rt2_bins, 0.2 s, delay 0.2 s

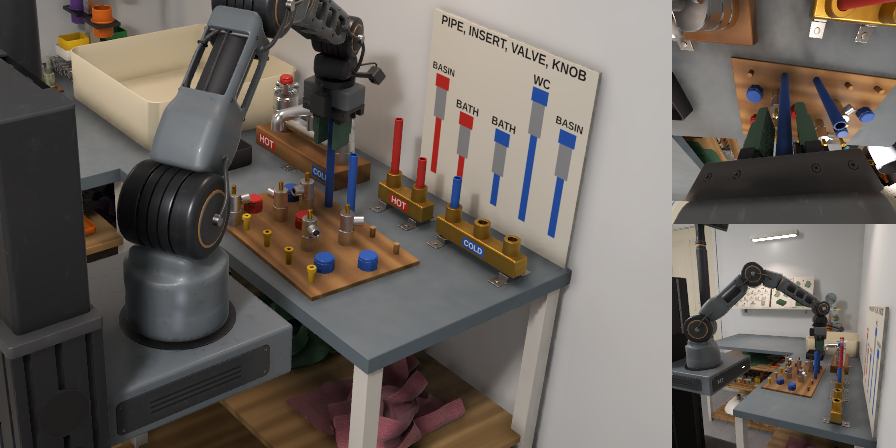R 526 261 905, 0 1 -100, 26 -97 -1, 28. Base. Camera -546 -1057 1667, 56 67 -48, 79 -62 5

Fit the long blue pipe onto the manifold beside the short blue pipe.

0 128 128 128 128 128 128 255 128 128 128
